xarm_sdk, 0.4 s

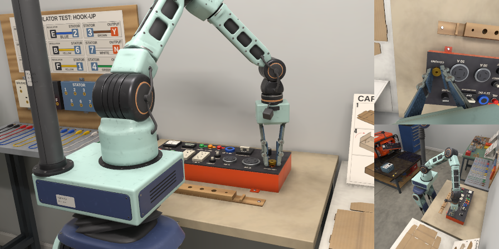R 456 -230 89, 0 0 -100, -36 93 0, 24. Base. Camera -700 -516 560, 86 43 -28, 43 -90 -6
arm.set_servo_cartesian([455.7, -229.7, 89.0, 180.0, 0.1, -158.8])
arm.set_gripper_position(147)
base.move(0.0, 0.0, 0.0)

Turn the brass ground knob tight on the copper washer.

arm.set_servo_cartesian([456.1, -228.4, 91.0, 180.0, 0.1, -176.3])
arm.set_gripper_position(89)
